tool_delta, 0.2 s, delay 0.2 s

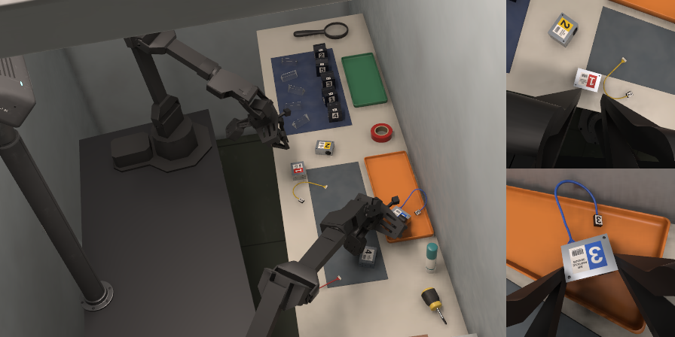R 165 1424 1101, 48 77 41, 64 1 -76, 49. L -102 1320 1309, 35 94 2, 10 -2 -100, 22. Camera 1449, -10 73 68, 99 14 0

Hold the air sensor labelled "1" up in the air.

R500500500500500500490 L500499500500500502500
